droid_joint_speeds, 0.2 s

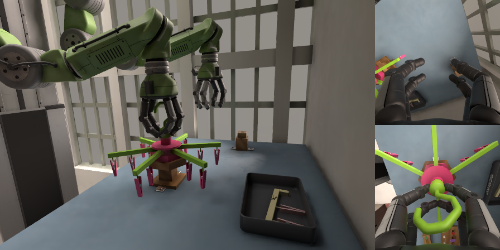R joints -41 25 14 72 124 143 151, 464 134 148, 0 1 -100, 97 23 0, 23, tips 18 -19 146, 18 19 146, -18 5 142, -18 -6 142. L joints 33 -12 74 47 54 -140 -83, 443 430 184, 0 -1 -100, 25 97 0, 52, tips 19 34 147, 18 -34 147, -18 -34 147, -18 34 146. Torso joints 796. Base. Camera 837 -264 283, -57 79 -21, 81 58 -5

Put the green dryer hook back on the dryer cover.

[-0.02, 0.04, -0.04, -0.01, -0.07, 0.05, 0.41, 0.94, 0.000, 0.000, 0.000, 0.000, 0.000, -0.005, 0.000, 0.000, 0.000, 0.000, 0.000, 0.000, 0.00, 0.00, 0.00, 0.00, 0.00, 0.00, 0.00, 0.58, 0.000, 0.000, 0.000, 0.000, 0.000, 0.000, 0.000, 0.000, 0.000, 0.000, 0.000, 0.000, 0.000, 0.000, 0.000, 0.00]
